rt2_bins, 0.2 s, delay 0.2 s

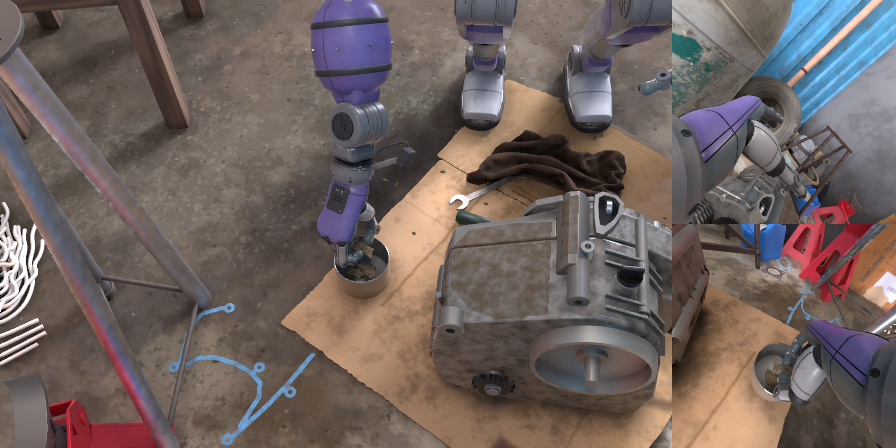R 412 -285 64, 2 23 -97, 85 -52 -11, 6, tips 17 30 106, 19 57 108, 7 45 65, -10 43 57. L 424 124 421, 73 -68 -9, -68 -72 -11, 96, tips 15 12 123, 21 -106 124, 4 -106 125, -13 -107 122. Camera 1080 -143 1110, -56 -15 -81, -12 99 -10

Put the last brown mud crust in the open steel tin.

0 128 128 126 127 128 128 246 128 128 128 128 129 129 128 128 128 128 128 128 128 128 128 128 128 128 0 128 128 128 128 128 128 128 128 128 128 128 128
